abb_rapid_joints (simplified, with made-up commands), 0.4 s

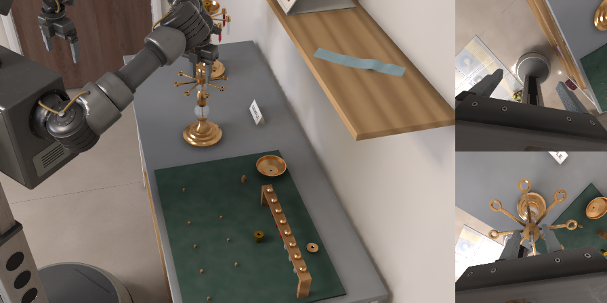R joints 114 15 -124 72 -70 30 -44, 635 -216 261, 2 0 -100, 15 -99 0, 44. L joints 135 20 -102 130 -64 34 -157, 368 120 364, 0 0 -100, 0 -100 0, 110. Torso joints 764. Base. Camera -570 -1138 1312, 61 41 -68, 57 -82 1
T_ROB_R: MoveAbsJ [114.2,15.2,-124.4,71.8,-70.0,29.5,-43.7], v10, fine, tool0;
T_ROB_R: g_MoveTo 43.8;
T_ROB_L: MoveAbsJ [134.8,20.2,-102.1,130.0,-64.4,34.3,-156.8], v10, fine, tool0;
T_ROB_L: g_MoveTo 110.0;
Set_torso [763.7];
Set_base [0.0,0.0,0.0];

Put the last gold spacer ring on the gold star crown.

T_ROB_R: MoveAbsJ [115.9,15.0,-125.5,71.9,-69.8,31.3,-43.7], v20, fine, tool0;
T_ROB_R: g_MoveTo 47.1;
T_ROB_L: MoveAbsJ [134.9,20.3,-102.0,130.0,-64.4,34.4,-156.8], v10, fine, tool0;
